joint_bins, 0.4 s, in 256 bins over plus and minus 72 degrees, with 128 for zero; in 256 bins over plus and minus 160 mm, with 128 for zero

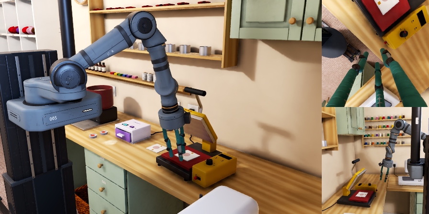R joints -5 -64 51 113 37 5 30, 352 392 952, 3 21 -98, 1 98 21, 45. Torso joints 925. Base. Camera 1061 -418 1459, -68 68 -28, 71 71 0

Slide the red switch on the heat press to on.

147 107 151 102 137 128 121 91 128 128 128 128
